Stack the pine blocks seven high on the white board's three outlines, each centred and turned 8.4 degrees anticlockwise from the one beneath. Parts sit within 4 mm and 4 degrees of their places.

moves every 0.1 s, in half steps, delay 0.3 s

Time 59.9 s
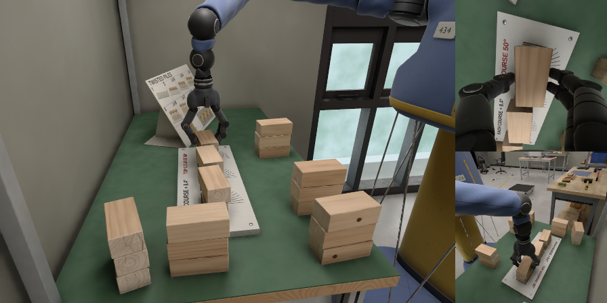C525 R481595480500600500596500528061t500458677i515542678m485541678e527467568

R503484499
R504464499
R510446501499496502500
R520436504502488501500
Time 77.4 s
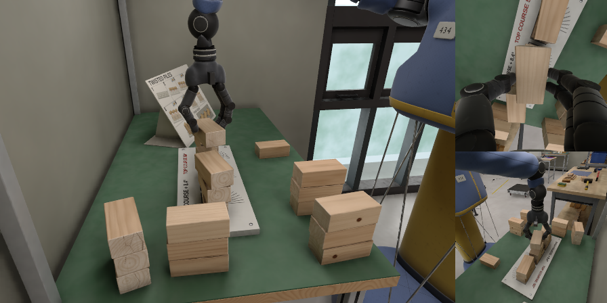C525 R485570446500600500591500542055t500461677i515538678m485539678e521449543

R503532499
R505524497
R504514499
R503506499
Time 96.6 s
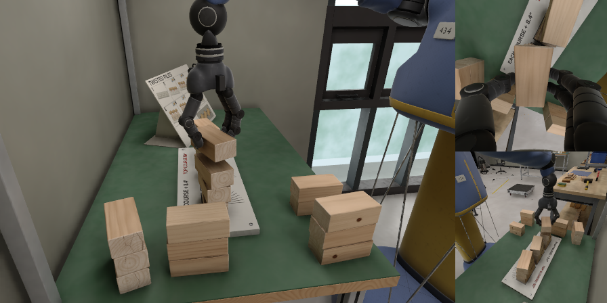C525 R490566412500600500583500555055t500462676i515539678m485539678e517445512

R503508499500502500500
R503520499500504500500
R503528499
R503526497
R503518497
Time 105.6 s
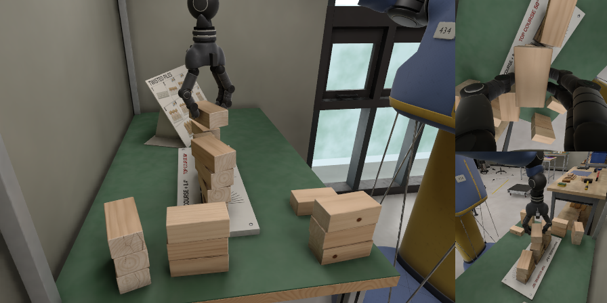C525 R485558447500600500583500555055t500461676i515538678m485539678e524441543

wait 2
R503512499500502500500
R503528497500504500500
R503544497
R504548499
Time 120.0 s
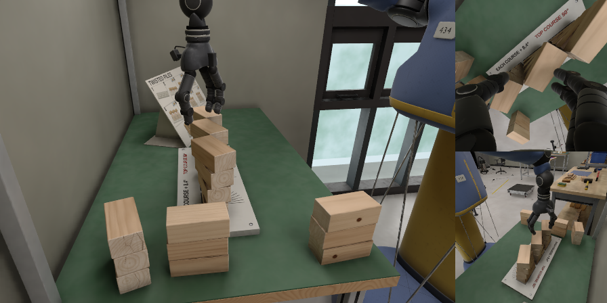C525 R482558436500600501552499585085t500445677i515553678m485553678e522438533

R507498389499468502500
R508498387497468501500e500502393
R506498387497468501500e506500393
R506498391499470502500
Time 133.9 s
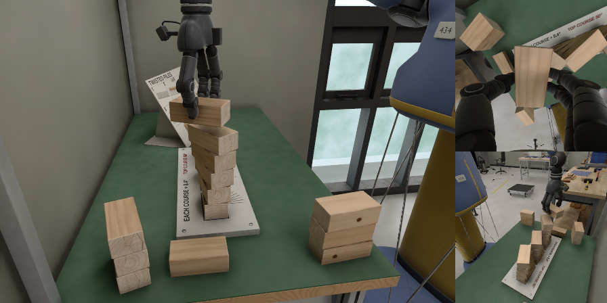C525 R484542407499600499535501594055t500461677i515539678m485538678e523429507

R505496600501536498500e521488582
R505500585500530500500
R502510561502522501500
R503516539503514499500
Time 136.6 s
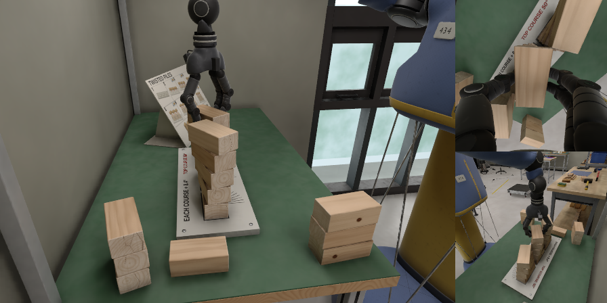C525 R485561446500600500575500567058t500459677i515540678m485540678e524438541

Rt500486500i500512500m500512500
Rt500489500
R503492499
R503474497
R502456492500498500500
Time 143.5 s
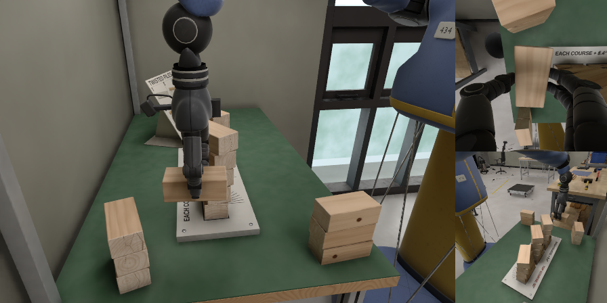C525 R484570372500600500494500600055t500461676i515539678m485539678e521445469

R499428565502516501500
R499448577501520498500
R499468590501522498500
R499486604503524499500
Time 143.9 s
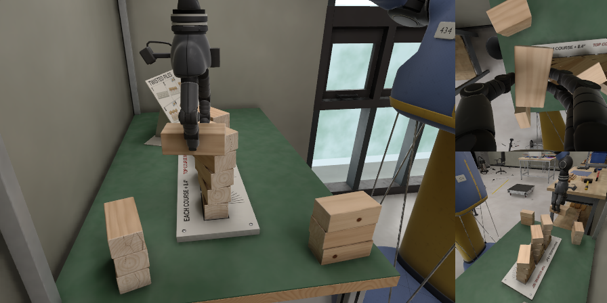C525 R484548383499600500503500600055t500461676i515539678m485539678e524432479

R499492606503526499500
R498496608501526498500
R499496611500526500500e503504599
R499496611502526501500e508502597
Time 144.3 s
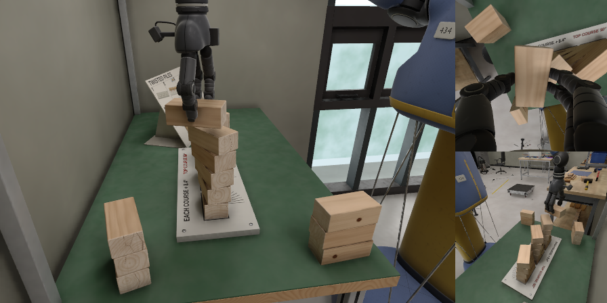C525 R483542403500600500519500598055t500461676i515539678m485539678e524428499

R499494611503528499500e508506595
R498494608503528499500e511510593
R497494610503526499500e515512595
R499496611503526499500e519514596
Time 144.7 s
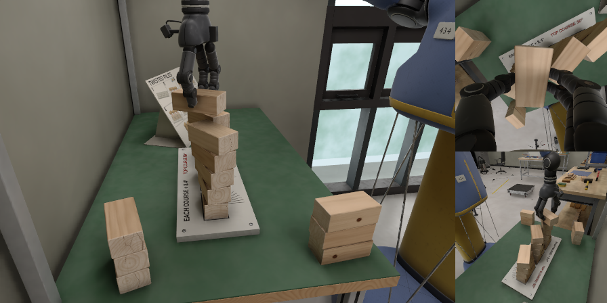C525 R482542427500600500538501592055t500461676i515539678m485539678e524428521

R499494611500526500500e524514593
R499496611500526500500e526516592
R500494609502526501500e527518588
R500498596503524499500e525518575
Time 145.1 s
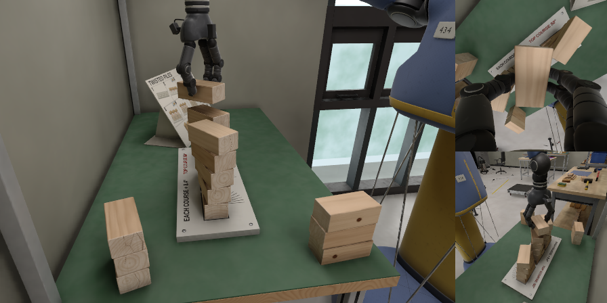C525 R481542450500600500556500583055t500461676i515539678m485539678e528430543

R500502582503520499500e521518561
R501510559502514501500e514518542
R501514536502510501500
R502516520
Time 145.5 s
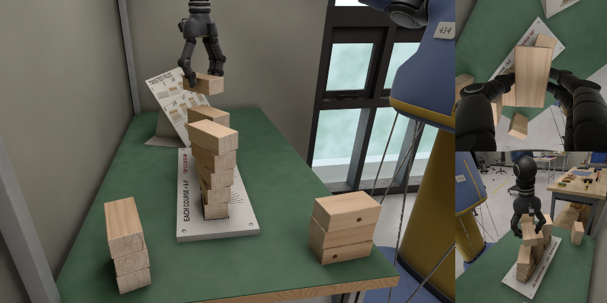C525 R481542473500600499570500571055t500461676i515539678m485539678e535433562

R501512509
R503506503502502501500
hold
R503496499500500500500
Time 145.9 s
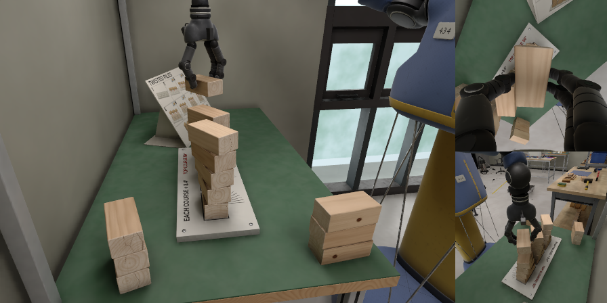C525 R481546480500600500574500567055t500461676i515539678m485539678e537436569

hold
hold
hold
hold
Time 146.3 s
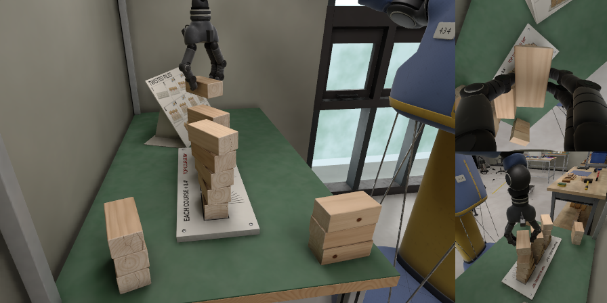C525 R480547481500600500575500567055t500461676i515539678m485539678e537437570

hold
R503494497
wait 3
R504512499
R504528499
R504544501
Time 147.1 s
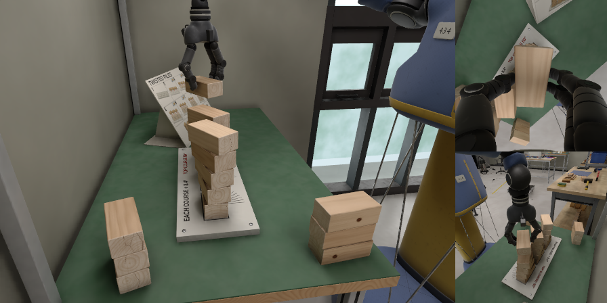C525 R480547480500600500575500567055t500461676i515539678m485539678e537437569

R503548499
R504544499e490522499
R503532499
R504520499
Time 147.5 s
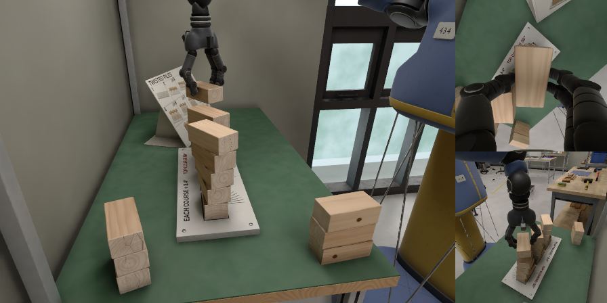C525 R481552480500600500575499567055t500461676i515539678m485539678e536440569

R505510497
hold
hold
hold
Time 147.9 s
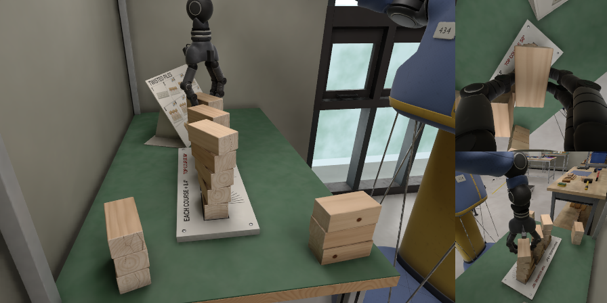C525 R481561480500600500575499567055t500461676i515539678m485539678e534443569

Rt500511498i500491499m500491499
Rt500504500i500497500m500497500
Rt500499500i500501500m500501500
Rt500498500i500502500m500502500
Rt500497500i500503500m500503500
Rt500496500i500504500m500504500
Rt500488500i500511500m500511500
Rt500487500i500511500m500511500
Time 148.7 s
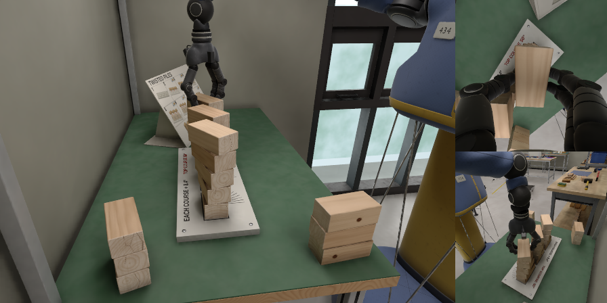C525 R481561480500600500575500567059t500459677i515541678m485541678e534444569

R503488499t500491500
R501472498
R500454494
R499442483500502500500
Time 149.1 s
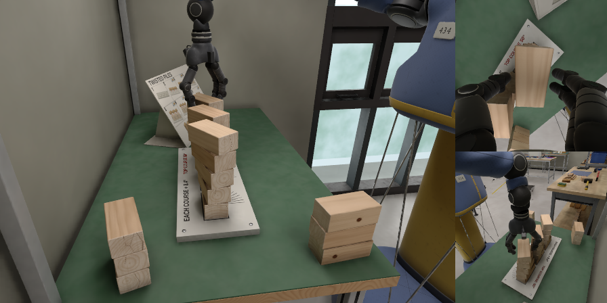C525 R481561480500600500575500567081t500447677i515551679m485551678e534444569

R494442465500504500500e496472472
R487452441500504500500e484474449
R481468421500506500500e474482429
R477486405500506500500e466492414
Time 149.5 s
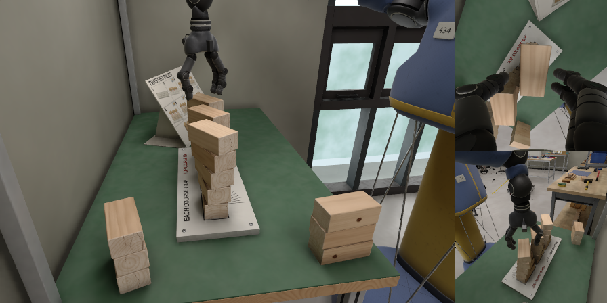C525 R480552478500600500575500566085t500446677i515553678m485553678e535440569

R473494397500508500500
R474496396499508502500
R476496394499508502500
R476496394499508502500
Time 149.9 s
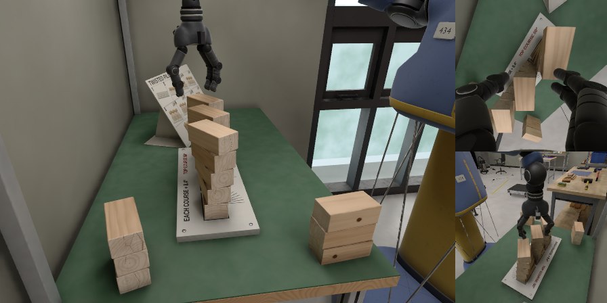C525 R475547461500600500578500563085t500446677i515553678m485553678e530435554

R476498396499508502500e476506396
R474496394499508502500e481504394
R474496394499508502500e490490384
R474500394499506502500e495490381
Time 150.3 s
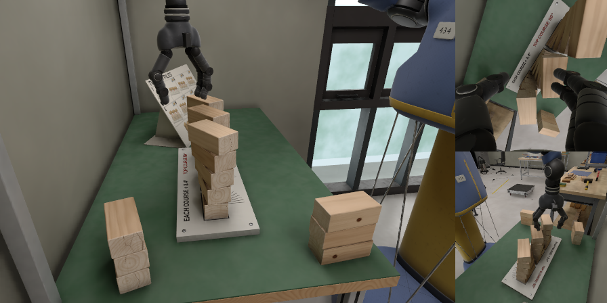C525 R469547439501600500582499558085t500446677i515553678m485553678e523436533

R475502398499506502500e495506388
R476512402499508502500e493526395
R476522407499508502500
R476534407499506504500
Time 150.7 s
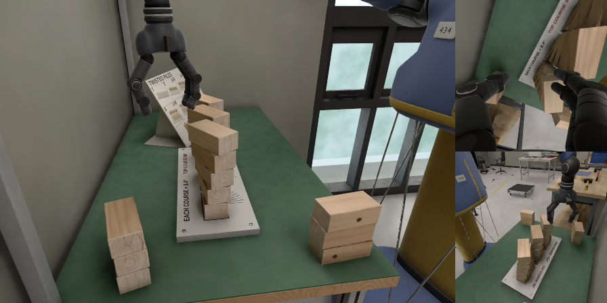C525 R463547416501600501585499553085t500446677i515553678m485553678e521433508

R476542407499506504500
R477546405499506502500
R477546405499508502500
R477546405499508504500
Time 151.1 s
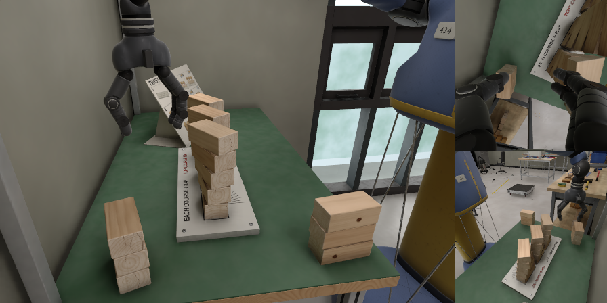C525 R457553396501600500587499549085t500446677i515553678m485553678e520439486

R480546410499506504500
R481544421499504504500
R484540436499504502500
R490534457
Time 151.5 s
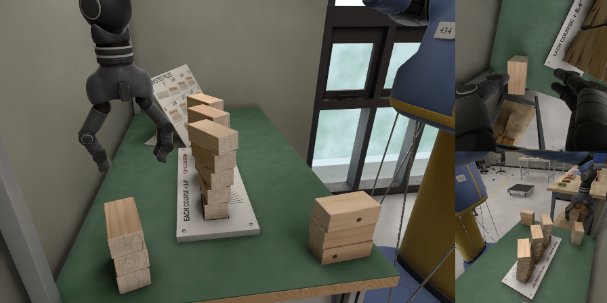C525 R452563376501600500590499544085t500446677i515553678m485553678e522452462

R496530474499502504500
R500524487
R500516494
hold
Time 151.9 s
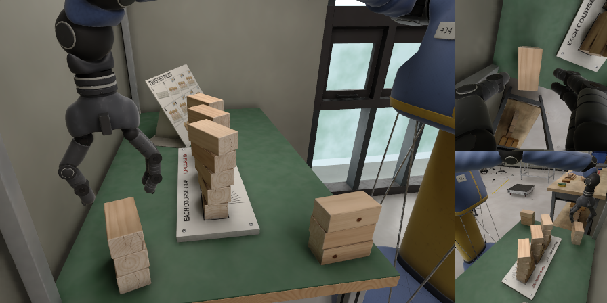C525 R449571365501600500591499542085t500446677i515553678m485553678e527465442

hold
hold
hold
hold
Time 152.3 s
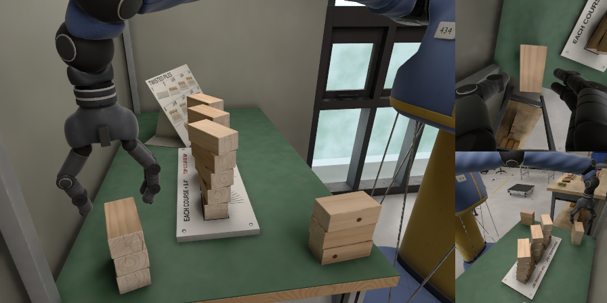C525 R448575363500600500591500541085t500446677i515553678m485553678e527468439

R505500504
R505500506
hold
hold
hold
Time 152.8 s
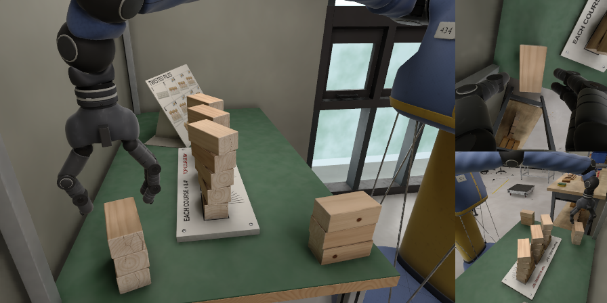C525 R448575363500600500591500541085t500446677i515553678m485553678e527468440

R507510498t500505500i500495500m500495500
R507524498501502498500
R507536498t500505500m500495500
R505538497t500505500i500495500m500495500
R504536499t500505500i500495500m500495500
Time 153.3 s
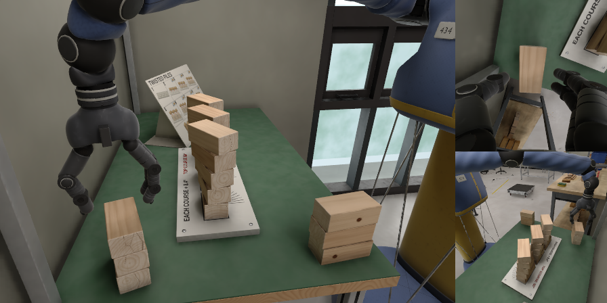C525 R448576363500600500591500541083t500447677i515552678m485552678e527468441

R504532501t500505500i500495500m500495500
R504522501t500505500i500495500m500495500
R504512501t500505500i500495500m500495500
R504506499t500505500i500495500m500495500
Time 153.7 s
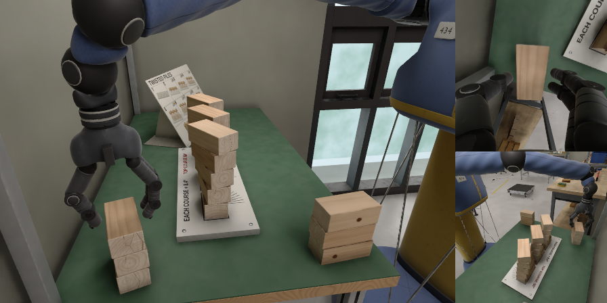C525 R449584363501600500592499540070t500453677i515546678m485546678e527474439

R504504501t500505500i500494500m500495500
Rt500500499i500494500m500495500
Rt500503499i500498499m500498499
Rt500509499i500495499m500495499
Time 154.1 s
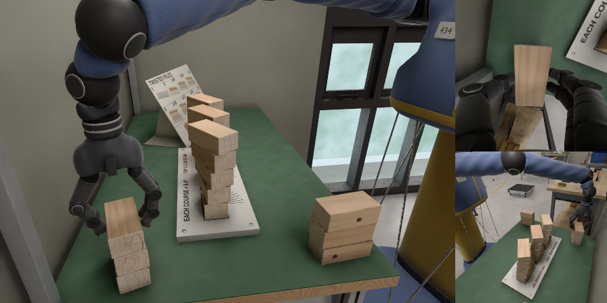C525 R448588363501600500592499540059t500459677i515540679m485540678e527476439

Rt500515497i500492498m500492498
R504496501t500516497i500489498m500489498
R508480502501498503500
R510460507i500488498
R517442518499496502500m500488498
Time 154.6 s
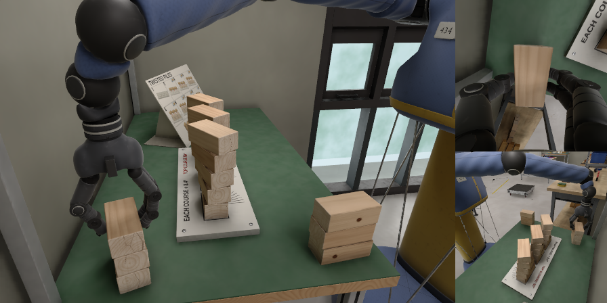C525 R448588363501600500592499540055t500461676i515538678m485538678e527477439

R528432530500492500500
R542428547500488500500e481424574
R551428558501486498500
R557424568501484498500
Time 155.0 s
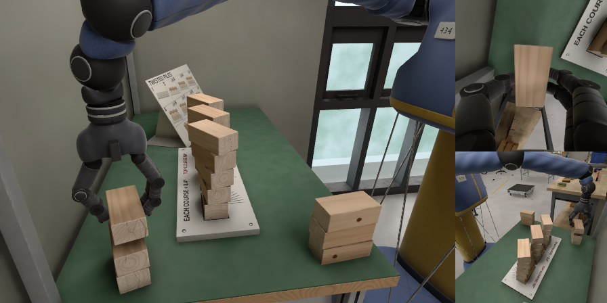C525 R451580365499600500590501543055t500461676i515538678m485538678e525470444

R559424566501482498500
R560424564501482498500
R560424564501482496500
R559426566501482496500
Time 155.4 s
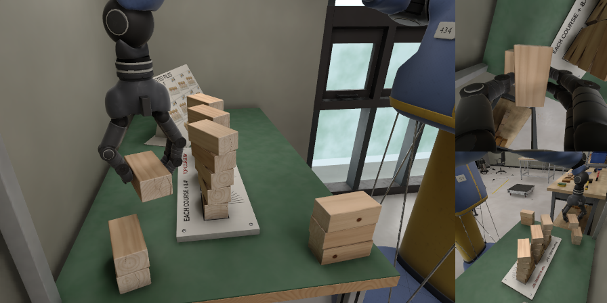C525 R461565378498600500585502552055t500461676i515538678m485538678e521452465

R559428566501482496500
R561436567501480496500
R561446567501480496500e515454574
R559462566503482499500
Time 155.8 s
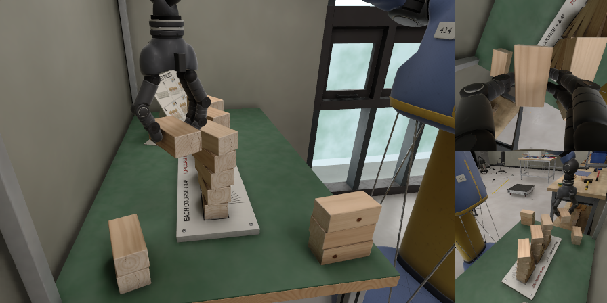C525 R472552390498600500579502562055t500461676i515538678m485538678e521437486

R555474559503484499500
R541492544501488496500
R527504527501492496500
R515512513
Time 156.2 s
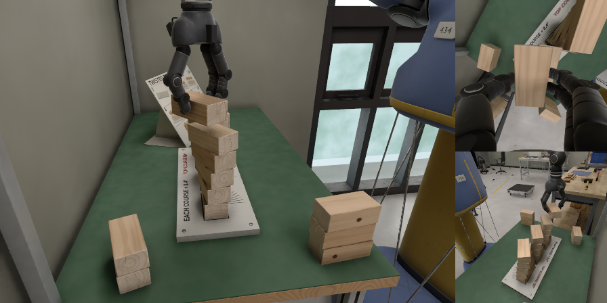C525 R486541406498600500568502573055t500461676i515538678m485538678e524426503

R510512507501498498500
hold
hold
hold
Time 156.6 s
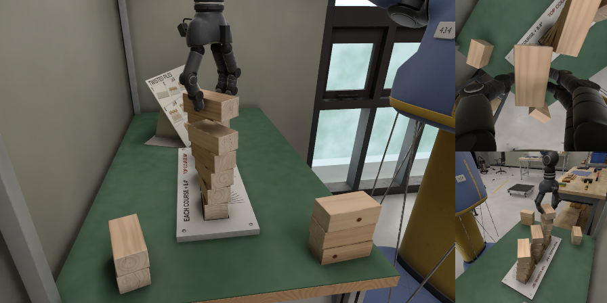C525 R490542412499600500564501576055t500461676i515538678m485538678e525425511

hold
hold
hold
R503498497
R502496494
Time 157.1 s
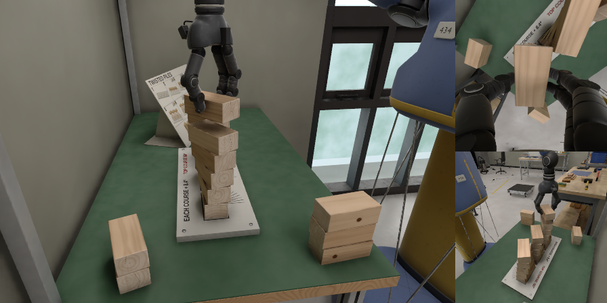C525 R491543412500600500564500577055t500461676i515538678m485538678e525426512

R501496496
R503496499
hold
hold
R504508499
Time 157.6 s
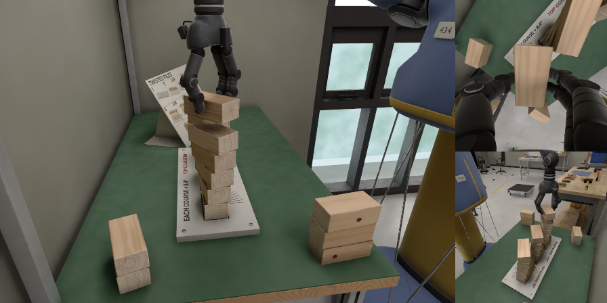C525 R490543412500600500564500577055t500461676i515538678m485538678e524426511

R506520500
R504528501
R502528501
R503522499
R504510499
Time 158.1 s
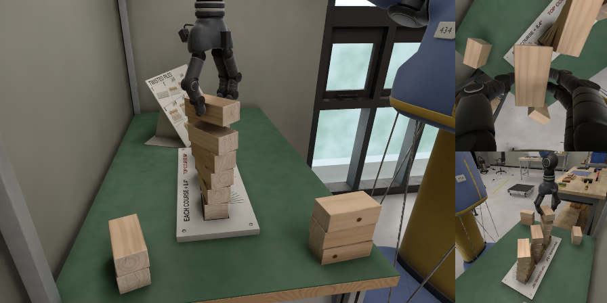C525 R491545412500600500564500577055t500461676i515538678m485538678e524428512

R504500499
hold
R503498499
hold
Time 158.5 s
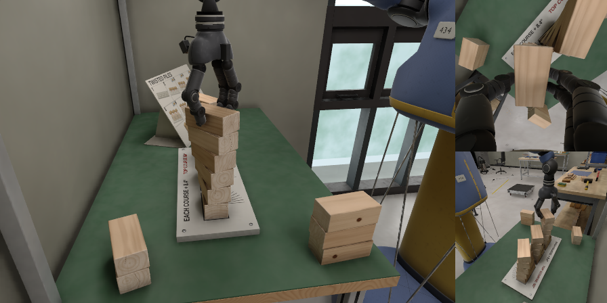C525 R491550412500600500564500577055t500461676i515538678m485538678e522431511

Rt500511498i500491499m500491499
Rt500504500i500497500m500497500
Rt500499500i500501500m500501500
Rt500498500i500502500m500502500
Rt500497500i500503500m500503500
Rt500496500i500504500m500504500
R503496499t500489500i500511500m500511500
Rt500488500i500512500m500512500
hold
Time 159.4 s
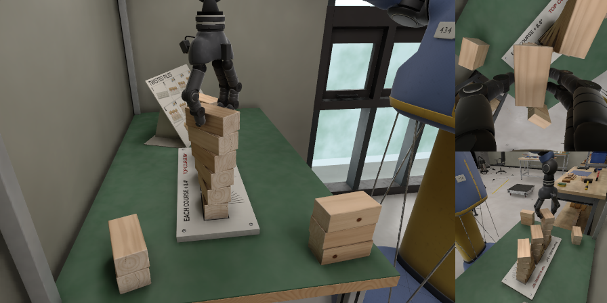C525 R491550412500600500564500577060t500458677i515540679m485540678e522431511

hold
R503480499e506488494
R499460496
R495442488502502501500
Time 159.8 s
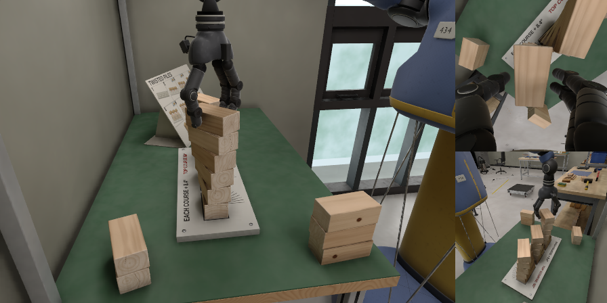C525 R491550412500600500564500577083t500446677i515552679m485552678e522431511

R489440480502506501500
R474448463500510500500
R460464448500512500500
R449482436502516501500
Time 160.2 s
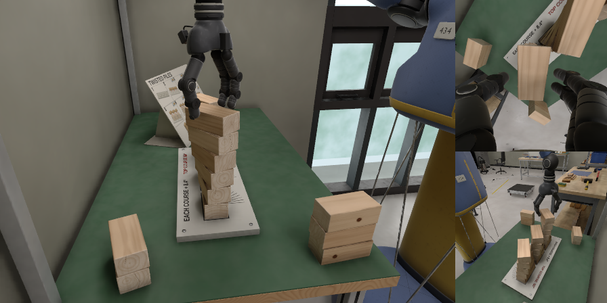C525 R490545412500600500564500577085t500445677i515553679m485553678e525426510

R445498428502516501500
R446514431499516502500
R451530437499516502500e492538418
R456548445499514502500
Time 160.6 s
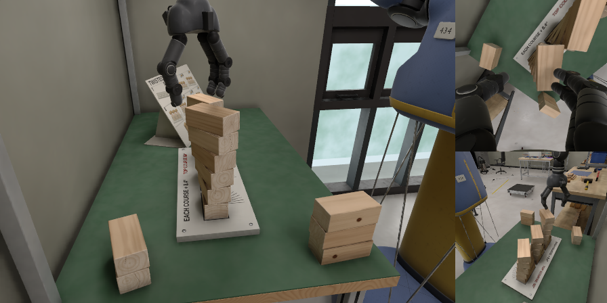C525 R482536401500600500571500570085t500445677i515553679m485553678e525425499

R460562448499514504500
R461576450499514504500
R459580450499512504500
R460580448499512502500
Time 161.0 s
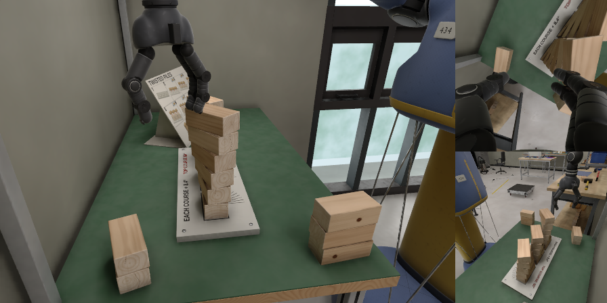C525 R470542388501600501579499562086t500445677i515553679m485553678e524432481

R462578448499512502500
R462578448501512504500
R463578451501512504500
R468572455499512504500
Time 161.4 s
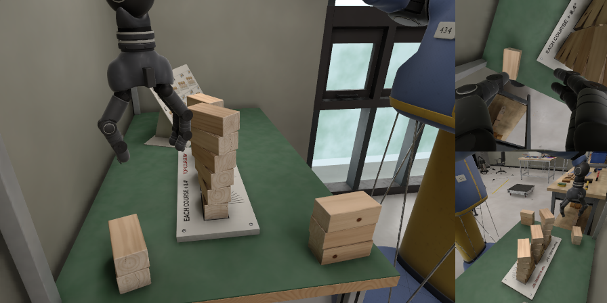C525 R461558377501600500584499554086t500445677i515553679m485553678e522446466

R471566464499510504500
R480554475499506504500
R490544484499504502500
R494532492
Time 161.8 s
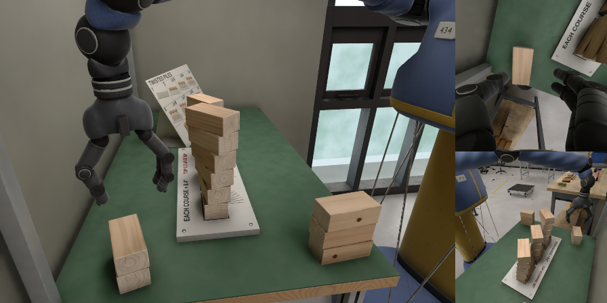C525 R453575367501600501589499546086t500445677i515553679m485553678e524463448

R499522496
R501510498
hold
hold
